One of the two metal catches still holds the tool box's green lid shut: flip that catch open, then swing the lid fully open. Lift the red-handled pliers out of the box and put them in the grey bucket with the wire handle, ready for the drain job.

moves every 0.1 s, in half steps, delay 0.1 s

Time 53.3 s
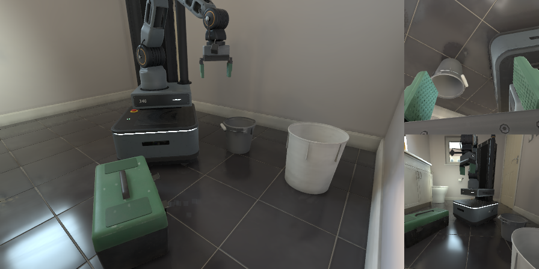C524 R517532457500600500401500490094e462444509

hold
R493508493499498503500
R485522479495496508500
R472538461492494514500
R459552445492494517500
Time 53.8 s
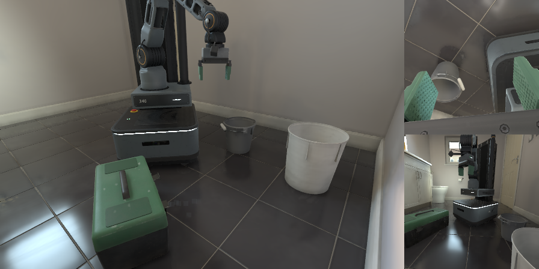C524 R515535454497600498401496488094e462445508

R451562436491492520500
R448566434490490522500
R448566434489490523500
R448568431489490523500
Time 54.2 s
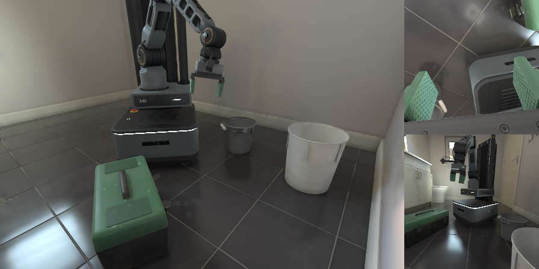C524 R505547441482598491403481483094e467450499

R448568431489488523500
R447566429489488523500
R448564431489490523500
R448566431487490524500
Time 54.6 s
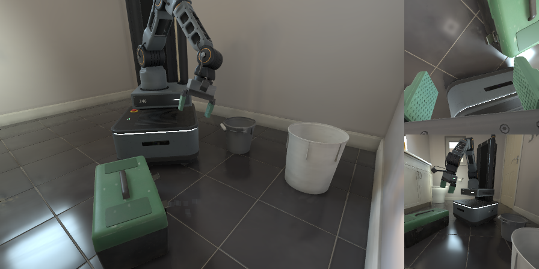C524 R494561427468593482409464477094e471459488

R448568431487490524500
R448566431489488523500
R448566431489488523500
R450566430489490523500
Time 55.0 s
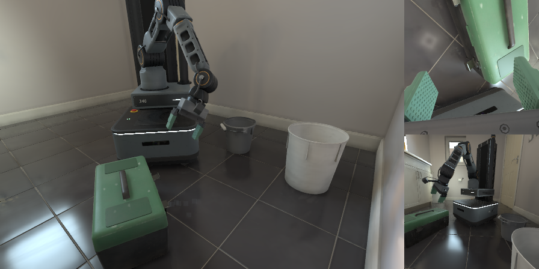C524 R484575412454584472419447474094e473472477

R450566430489490523500
R449566433487490524500
R453568435487488524500
R456574440489488523500
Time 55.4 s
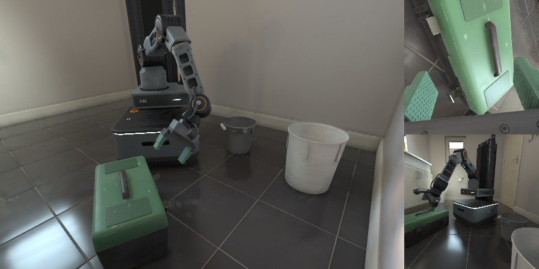C524 R473589398443573462431432474094e473488468

R463576448488488522500
R468576456489490521500
R477562467492492517500
R485544479493494511500
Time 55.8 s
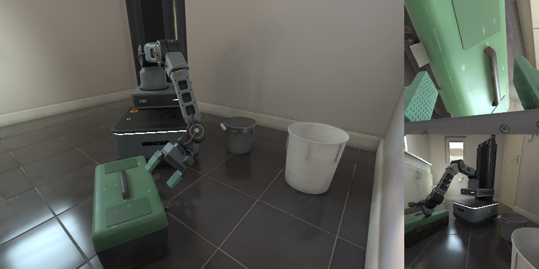C524 R466604388435560453444421475094e472509462

R493524488494496506500
hold
hold
R500500500500500500500
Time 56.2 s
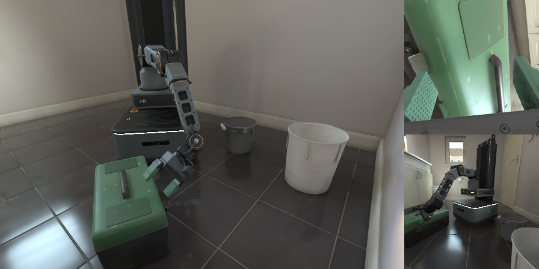C524 R464609386434556450448418476094e471519462

hold
hold
R501504490
R503512470
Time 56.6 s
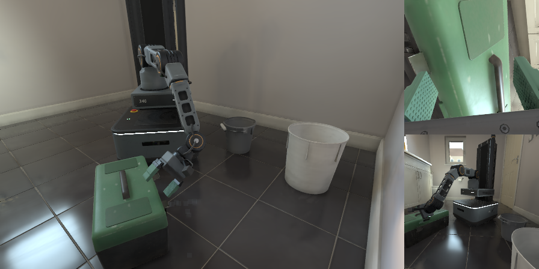C524 R464609385434556450448418476094e471519462

R501520467
R499522475
R502520487500498500500
R505518497498496501500
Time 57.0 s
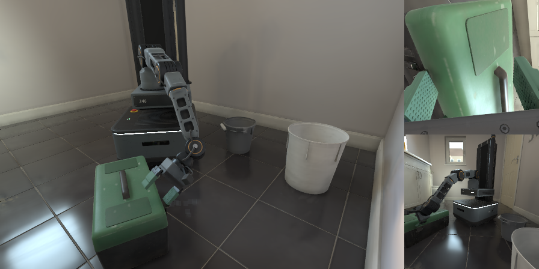C524 R464613380434556450448418476094e470528462

R515514505496494500500
R522512510494492501500
R526514512492488502500
R525516510491486505500
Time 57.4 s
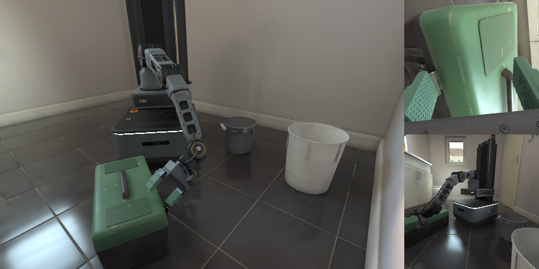C524 R468615381436554446450417476093e471531463

R523518507494486506500
R520522506495484508500
R518524506495482508500
R515526505495482508500
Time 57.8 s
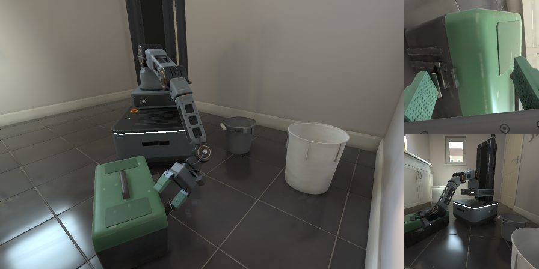C524 R473619383440549437457414474094e473533465

R512524504497484507500
R507522503497486507500
R504508507
R503492517500498500491
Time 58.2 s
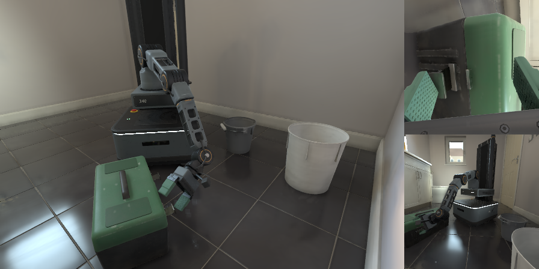C524 R475624384446545429463412472094e474537467

R497480530503506498500
R484482547508516498487
R468490559511524498500
R457494564512528497500
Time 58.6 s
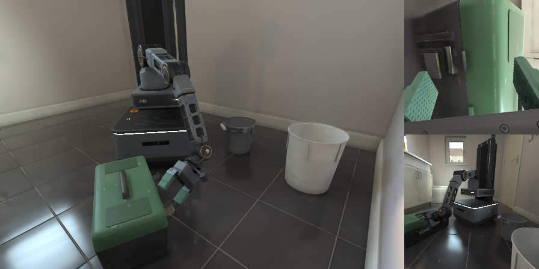C524 R473621391442548435460413472094e476529466

R446500566512530497500
R441502564512532497500
R442504559512530497500
R447504551511526498500
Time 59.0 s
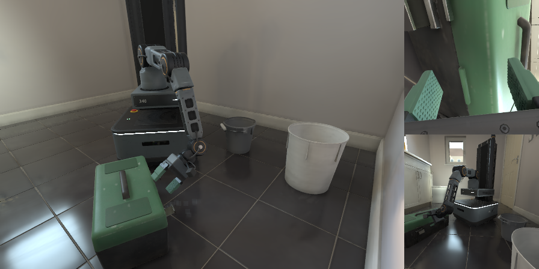C524 R462621404431554452452416473081e476521464

R459504539509520499500
R472504527507514500500
R485502514504508500500
hold
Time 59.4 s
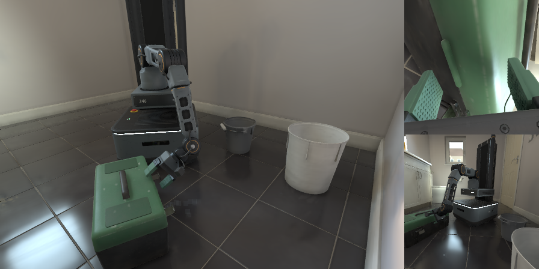C524 R455622411426557464448418475081e474518463

R499500503500502500500
hold
R500500500
R492502495
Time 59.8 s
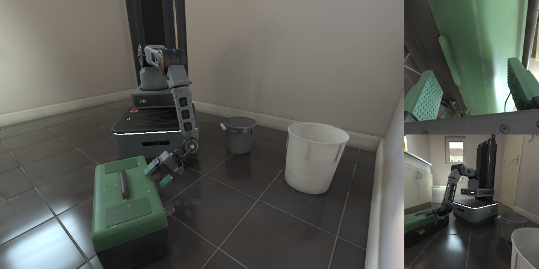C524 R455622412426557465448418475081e473517463

R478506490
R471506487
R474502488
R483492492499500498500
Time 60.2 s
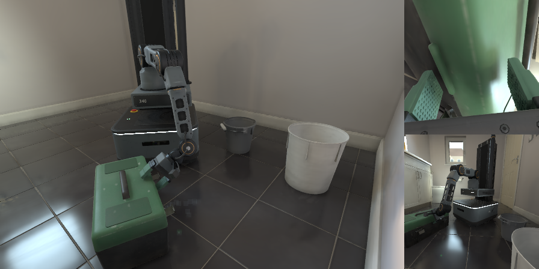C524 R450622410426557465448418475081e471518462

R492484495500500496500
R493474497504500491500
R492466495508500486500
R487456494509500480500
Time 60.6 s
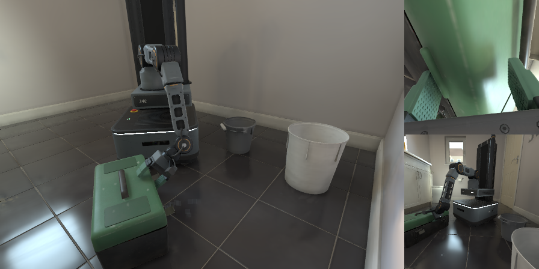C524 R449619409429562467444421474082e469514460

R482448490512500474500
R478444488514500470500
R476442487514500470500
R470444486513500468500
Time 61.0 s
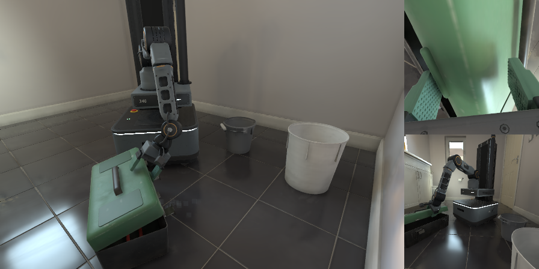C524 R445609408443577473430437467082e462498460

R466446483513500468500
R462448481515500467500
R460450480515500467500
R456452478513500468500
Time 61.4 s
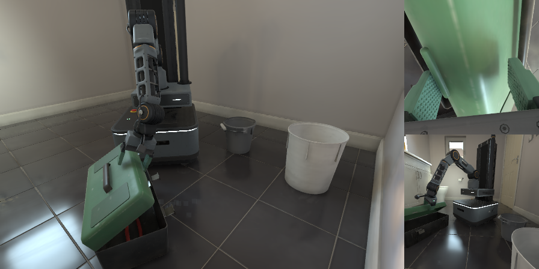C524 R439598405463591483417459461082e450485461

R453458477514500470500
R448462473514500470500
R443464472513500468500
R440468471512500469500
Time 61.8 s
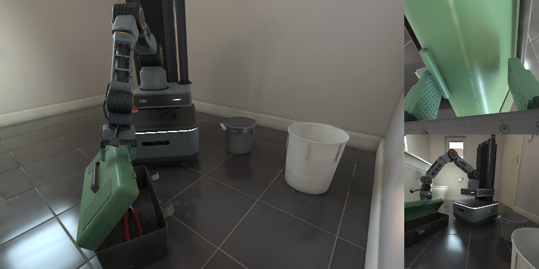C524 R429589400484599494411483458082e438479462

R440476471510500475490
R437486470507500484500
R435496470501500497484
R431498467495500508500
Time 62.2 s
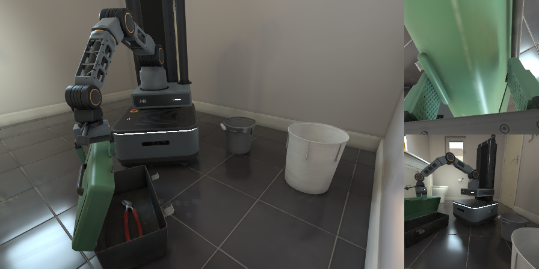C524 R417584394500600500409500458080e427483461

R424500464492500514488
R420504462492500517500
R420510462493500516500
R431514467494500513500
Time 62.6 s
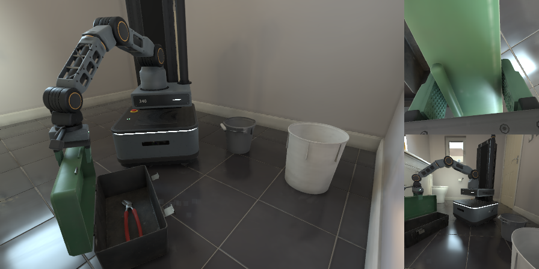C524 R401585387491599496410490458063e421490459

R448512476
R461510482498500504500
R470508486
R479506489
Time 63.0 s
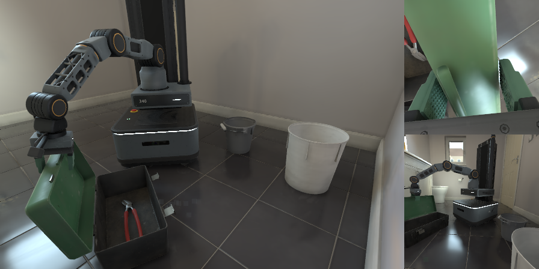C524 R390588382486599494410485458063e417499458

hold
hold
hold
R499480498498500501506
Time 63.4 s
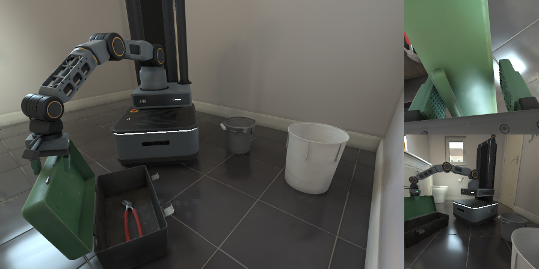C524 R388588381486599493410484458063e416503458

R500458500498500501513
R517444508499500498500
R540450523
R564464536498498497500
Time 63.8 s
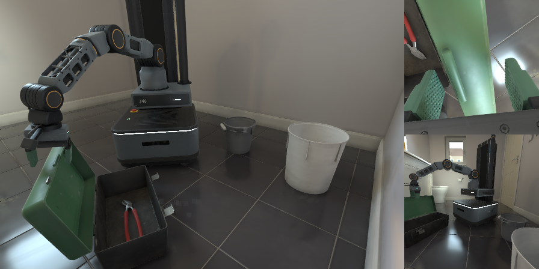C524 R390580382486599492410484458076e416496459

R582486546497498495500
R591506552498498492500
R589520553498498492500
R580542550498498492500
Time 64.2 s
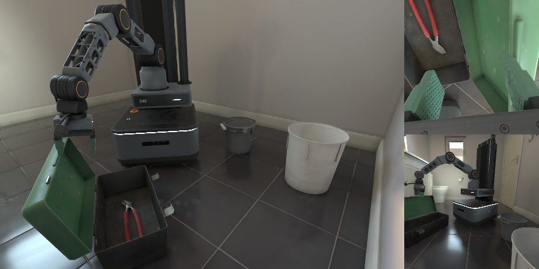C524 R407578392490599490411487457076e423480463

R569562544495498491500
R555580539495498491500
R543588535495500491497
R535596530496498490500
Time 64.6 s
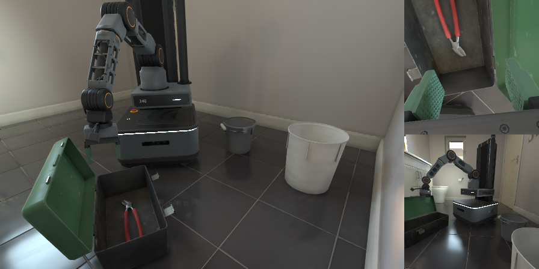C524 R420592400496599486410490457076e428478463

R528598527494498490500
R522600521493498493500
R518600517493500493500
R511598510492500495500
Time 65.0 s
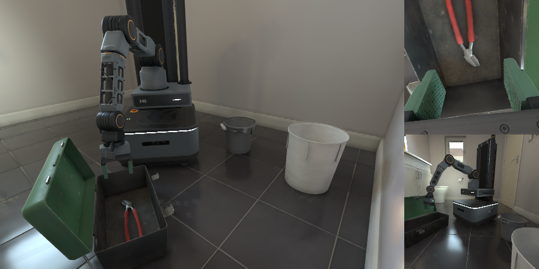C524 R426612406502598483410494456073e429489458

R505584504491500496500
R503564501491498496500
R499542498491500496500
R498520497494500499500
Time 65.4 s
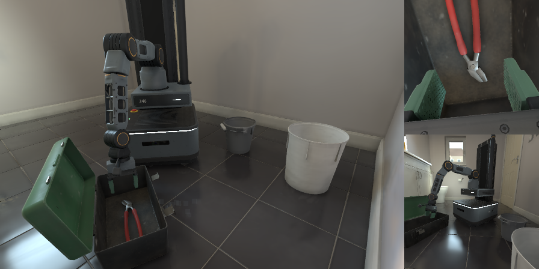C524 R427628406505597477410494456073e429503455

hold
hold
hold
R505516492495500496500
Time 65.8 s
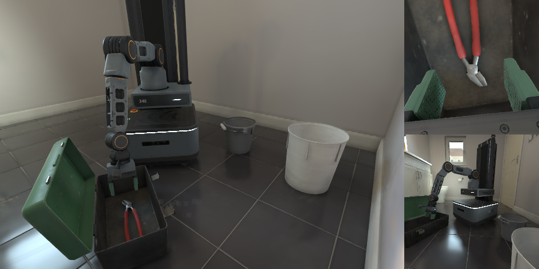C524 R427630406505597475410494456073e428505455

R510534482490500492500
R513548476488500488500
R514554470485500488500
R515560467484500486500
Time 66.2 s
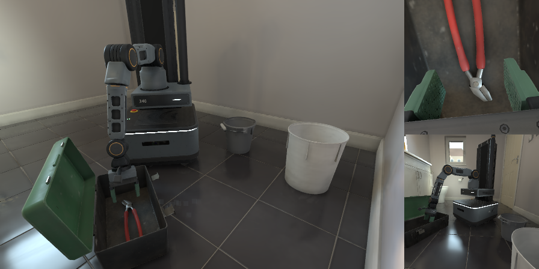C524 R429637402511595469410496457073e428512454

R518564463481500484500
R515562467482500485500
R511558479485502491500
R504546488
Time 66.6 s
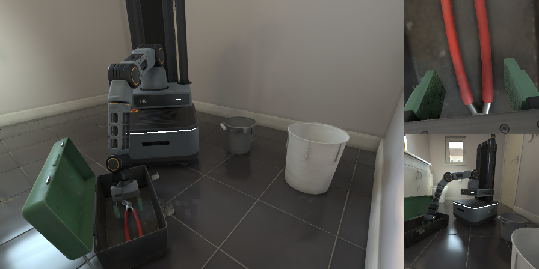C524 R432650396520589458410500457073e427529456

R501536494
R501526497497500499500
hold
R500504500
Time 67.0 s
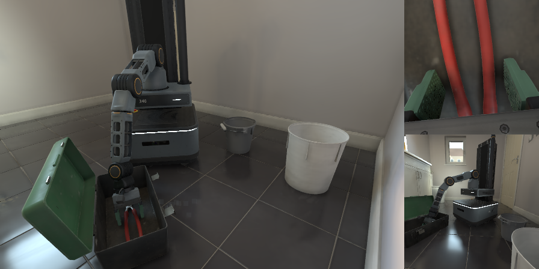C524 R433657395521587456409500458073e427539458

hold
R501502502500500500460
R500500500500500500460
R500500500500500500460
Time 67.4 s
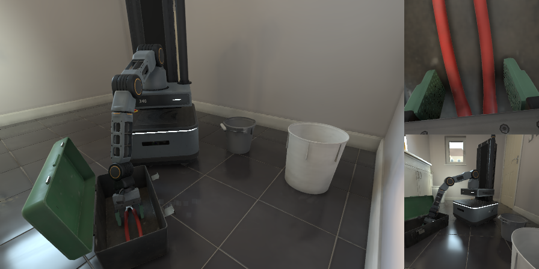C524 R433657395521587455409500458073e427540458

hold
R500500500500500500460
R500500500500500500460
R500500500500500500490
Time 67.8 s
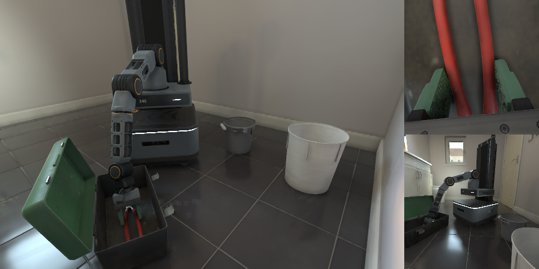C524 R433657395521587455409500458054e427540458

R500500500500500500490
R500500500500500500490
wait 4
R500480500
R500456500
R500426496500500500500
R501406497502498499500
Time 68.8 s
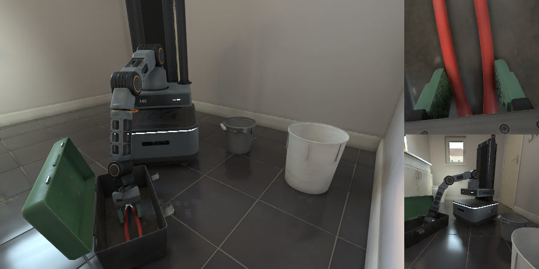C524 R433653395520587455409500458054e427535457

R501390497
R501386502502500499500
R504386502504500500500
R507388503507500503500
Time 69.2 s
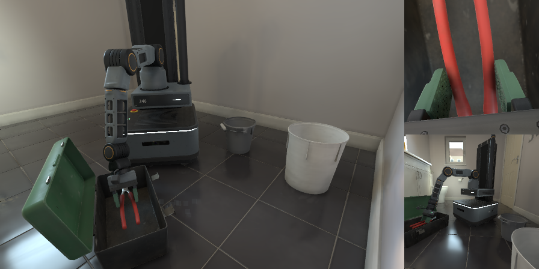C524 R433633395521588456409500457054e427513454

R510386505508500505500
R515388512508500505500
R523394519508500505500
R535400526508500505500
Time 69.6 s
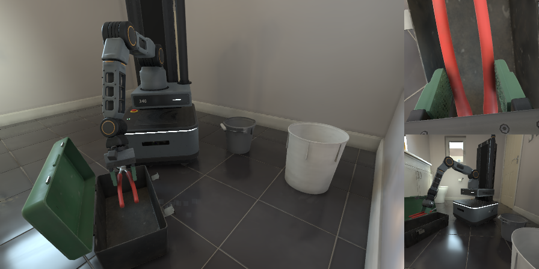C524 R435610397518590461409500457054e429491458

R555416539509500504500
R569436552512500504500
R583460562514498503500
R587472566514498503500
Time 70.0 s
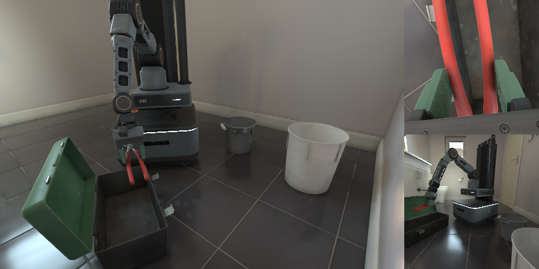C524 R445593405515593467409500458054e437474465

R589482569515498502500
R590482567514500501500
R590484567514500501500
R590482567515498502500
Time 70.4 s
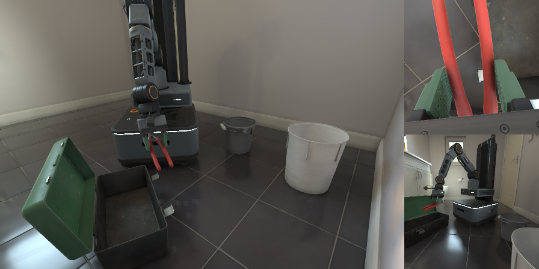C524 R463589419514596477410503457054e448467471

R587482569517498504500
R588482571518498506500
R584484573516500507500
R584486575516500507500
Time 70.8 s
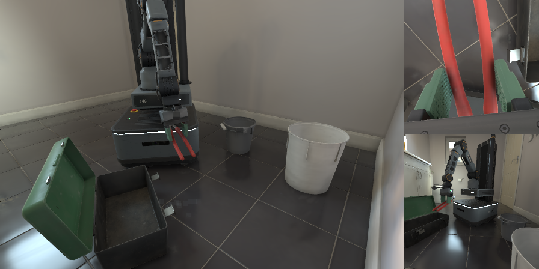C524 R481585433511599488410505456054e459463478

R580486577515500509500
R577486580513500511500
R575486583512500509500
R574488586512500509500
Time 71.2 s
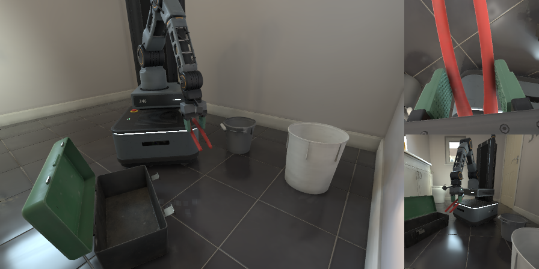C524 R498583450504600498410503457054e470461486

R570490588512500509500
R570490591511500507500
R565490591513500506500
R562492593513500506500
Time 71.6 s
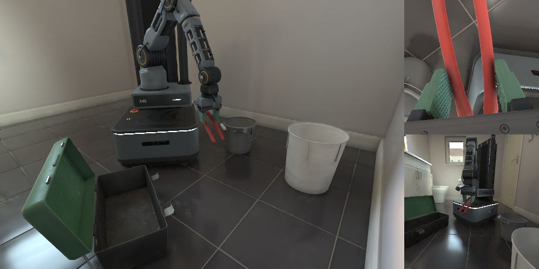C524 R512581468497600506409500458054e479460495

R560494597513500506500
R559494600513500506500
R554494600512500504500
R550496601514500503500
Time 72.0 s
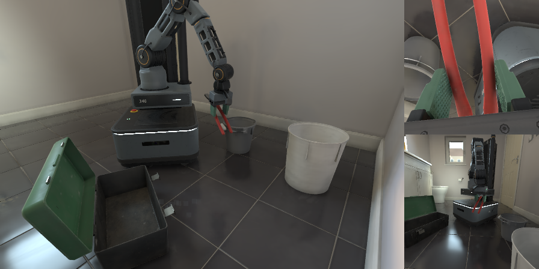C524 R524580488492599515409499458054e487461504

R548496602515500505500
R547496603515500505500
R548496605513500506500
R547496603513500506500
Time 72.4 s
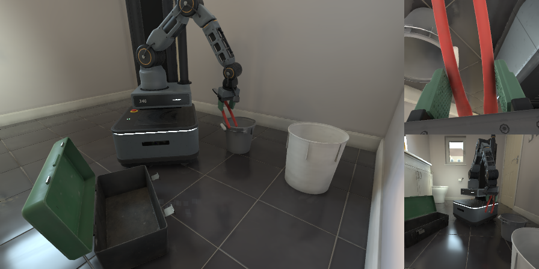C524 R534579509488596524410500457054e493463513

R548496605515500505500
R548496605514500503500
R548498605514500503500
R548496605515500505500
